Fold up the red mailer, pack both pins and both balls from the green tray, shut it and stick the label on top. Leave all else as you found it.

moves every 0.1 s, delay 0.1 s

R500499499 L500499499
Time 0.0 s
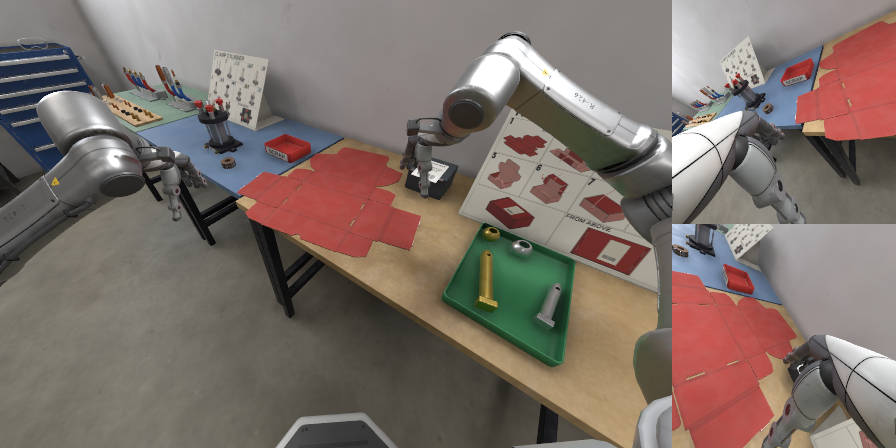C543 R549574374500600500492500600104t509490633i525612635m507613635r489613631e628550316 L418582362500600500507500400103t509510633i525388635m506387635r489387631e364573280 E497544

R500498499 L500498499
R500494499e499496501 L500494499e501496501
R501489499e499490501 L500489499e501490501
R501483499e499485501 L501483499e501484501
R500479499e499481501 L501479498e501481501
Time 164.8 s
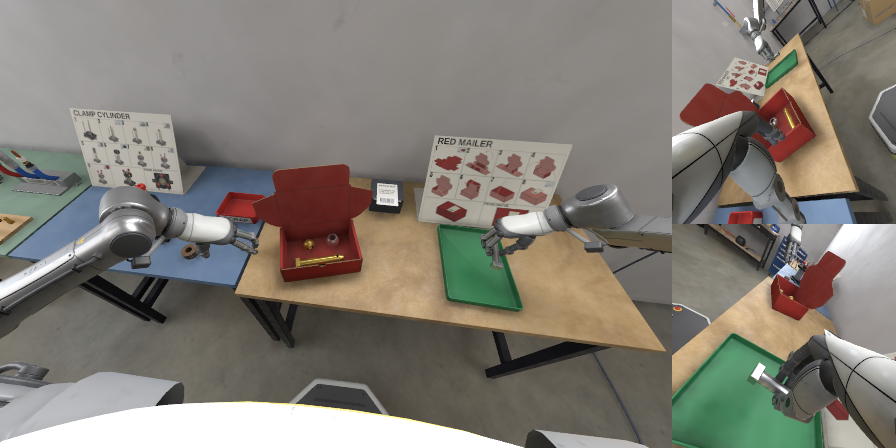C549 R613638349500600499406500533014t517537633i525567635m506567635r489547560e653541274 L434627336496598517403500475103t509510633i525389635m507387635r489457571e358587256 E506550

R444487504501514500500t501517494e492485515
R443489503500515501500t501517494e490483519
R443490502500516501500t501517494e484481527
R441492501500515501500t501517494
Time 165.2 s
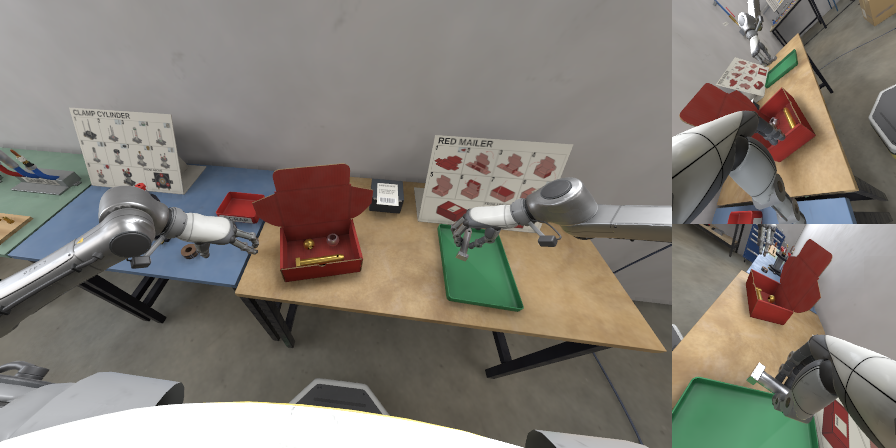C549 R590634351500600499415500552013t517537633i525567635m507567635r489547560e648533282 L434627336496598517403500475103t509510633i525389635m507387635r489457571e358587256 E506550

R441493500501515500500t501517494
R442494500501515500500t501517494
R442494500500515500500t501517494
R442495500500516500500t502517494
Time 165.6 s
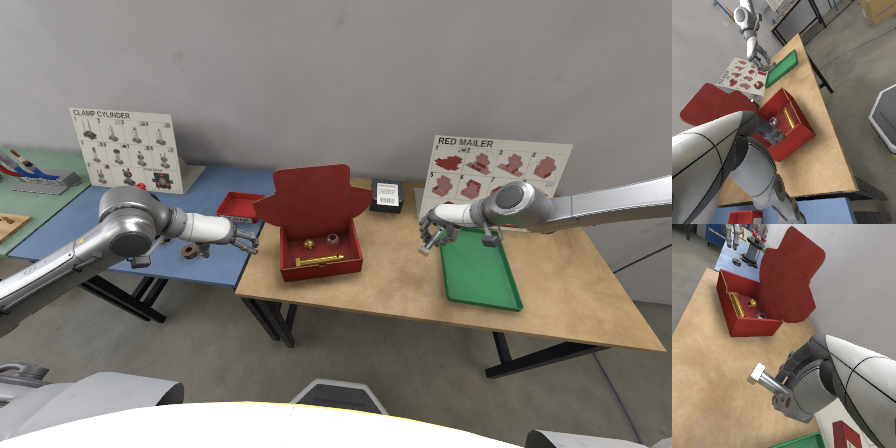C549 R566632352499600500428500570013t517537633i525567635m507567635r489547560e631519301 L434627336496598517403500475103t509510633i525389635m507387635r489457571e358587256 E506550

R443497500500516500500t502517494e439479546
R444498501501515500500t502517494e446493538
R444499500501515500500t502517494e453504532
R444500500500515500500t502517494e455513529
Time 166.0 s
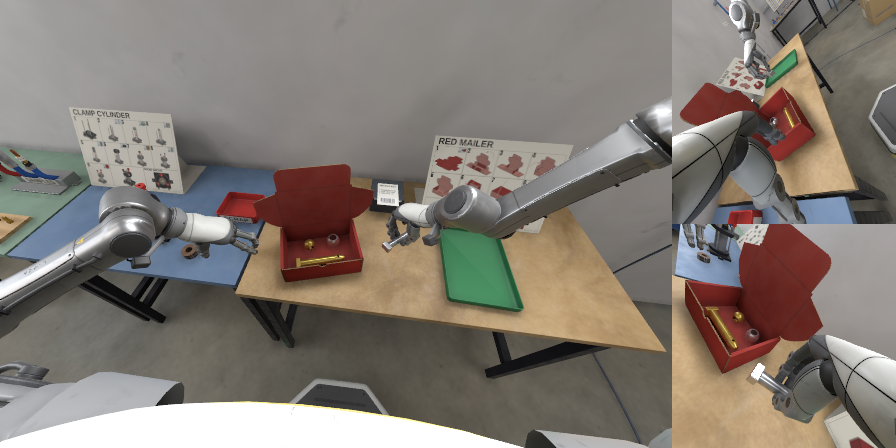C549 R543631352499600500446500584013t517537633i525567635m507567635r489547560e609514317 L435627336496599517403500475103t509510633i525389635m507387635r489457571e359587255 E506550

R443501501500515500500t502517494e460521526
R443502503501514500500t502517494i499492498e458527525
R443504504501513500500t502517494e452524523
R443505506500513500500t502517494e443517520
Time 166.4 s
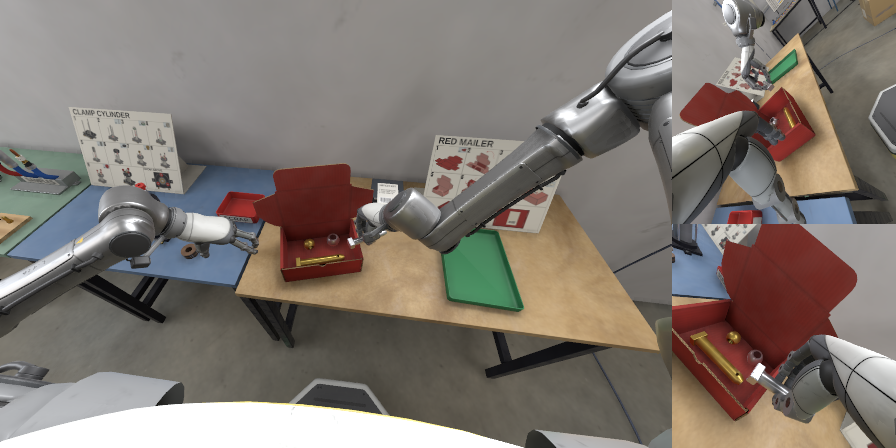C549 R519632353500600500465500594013t517537633i525567635m507567635r489547560e590522327 L435627336496598517403500475103t509510633i525389635m507387635r489457571e359587255 E506550

R443506508500512500500t502517494e439515516
R445507512501510500500t502517494e440514511
R449510517501508501500t502517494e447519508
R463518515t502517494e461524505
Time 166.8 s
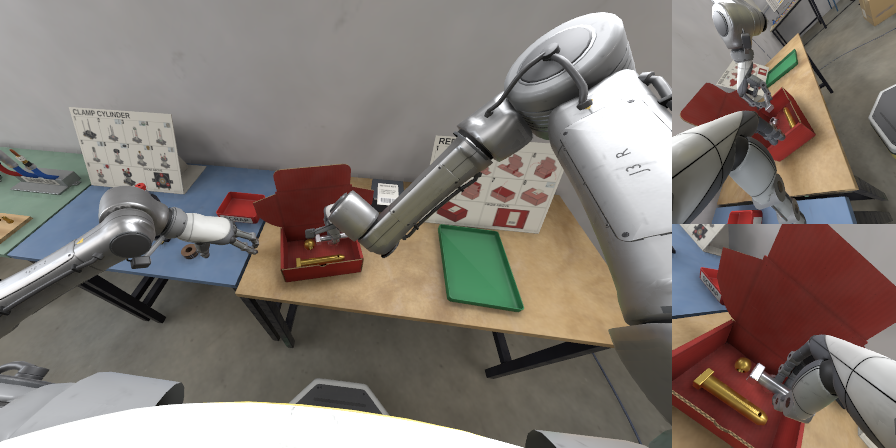C549 R497636357501600499481501598013t517537633i526567635m507567635r489547560e566527332 L435627336496599517403500475103t509510633i525389635m507387635r489457571e359586255 E506550

R482527508501502501500t502517494e479530504
R496535501t502517494e491537503
R500536499t502517494e498537503
R501532499t502517494e497532501
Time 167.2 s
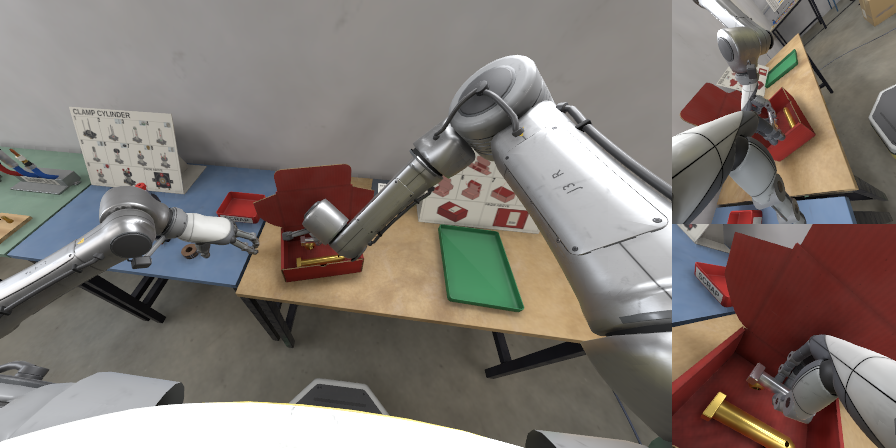C549 R489648361500600500484500599013t517537633i526567635m507567635r489547560e560540333 L435627336496598517403500475103t509510633i525389635m507387635r489457571e359587255 E506550

R500523499t502517494e502529500
R500516499e505527500
R501512499t502518494e507523499
R501510499e504518499
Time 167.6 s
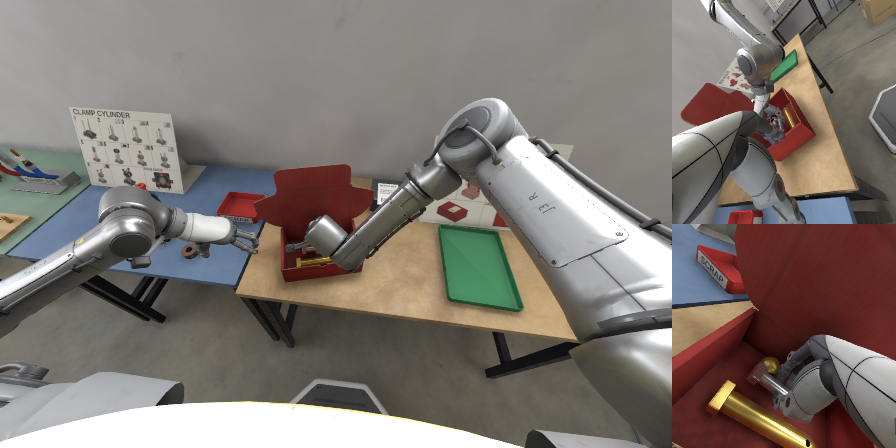C549 R489658361500600500484500599013t516537633i526567635m507567634r489547560e561550333 L435627336496598517403500475103t509510633i525389635m507387635r489457571e359586256 E506550

R501503499
hold
hold
hold
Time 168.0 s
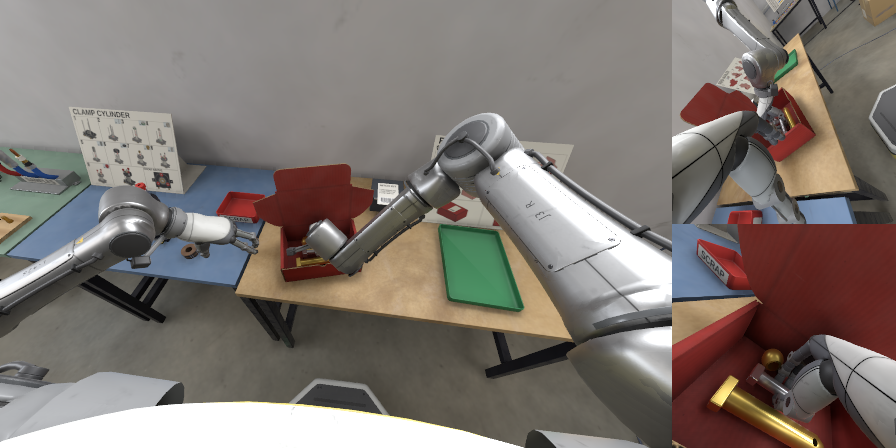C549 R489660361500600500484500599013t516537633i526567635m507567634r489547560e562552333 L435627336496598517403500475103t509510633i525389635m507387635r489457571e359587255 E506550

Rt501509497i499496498m500496498
Rt500501500i500500501m500499500
R501498499t500499500i500501500m500501500
R501496499
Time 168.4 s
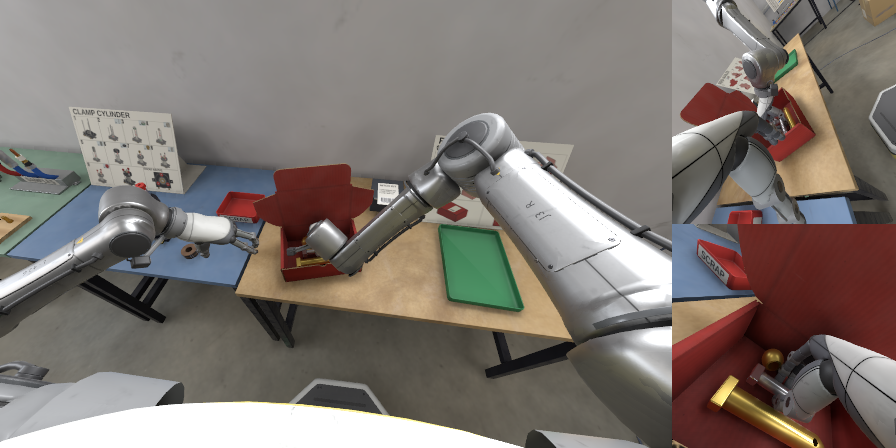C549 R489660361500600500484500599016t516536634i526568636m507568634r489547560e562552333 L435627336496598517403500475103t509510633i525389635m507387635r489457571e359587256 E506550

R501489499t500499500i500501500m500501500
R501479499i500501500
R501469499t500498500m500501500r500499502e502473501
R501463499t499497500r500497506e500467500
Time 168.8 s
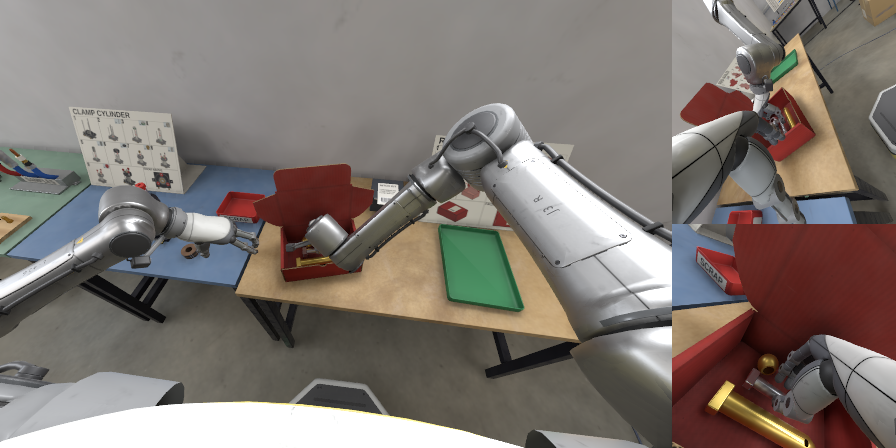C549 R489652361500600500484500599018t516535634i526569636m507569634r489547561e563546333 L435627336496599517403500475103t509510633i525389635m507387635r489457571e359587256 E506550

R501460499m500501501r500497507e502465499
R501461499500499500500t500497501r500498507e503467498
R504473499502493498500i500501500r500499505e505476498
R508489498504486496500
